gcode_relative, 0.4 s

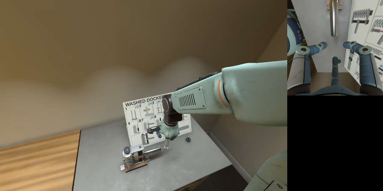R 294 -9 1010, -1 1 -100, 86 -51 -2, 50, tips 0 -33 146, 29 16 147, -29 17 147. Base. Camera 54 184 1534, 74 -24 -63, -30 -95 0

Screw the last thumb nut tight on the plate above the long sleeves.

G91 G1 X8.8 Y-83.2 Z-40.2 A-0.2 B-0.3 C20.9 S50.2
